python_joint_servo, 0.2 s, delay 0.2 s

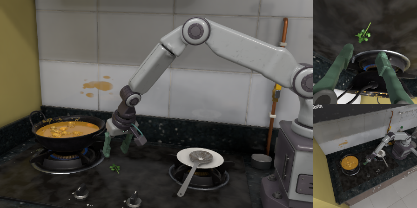R joints -3 64 79 -46 27 88, 559 -38 995, 30 -31 -90, 71 71 0, 46. Camera 271 777 1373, 19 -95 -25, -98 -21 4
arm.servo_j([-0.059, 1.114, 1.386, -0.807, 0.466, 1.540])
arm.gripper.move(0.046)

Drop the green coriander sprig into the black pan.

arm.servo_j([-0.028, 1.264, 1.246, -0.816, 0.434, 1.495])
arm.gripper.move(0.040)
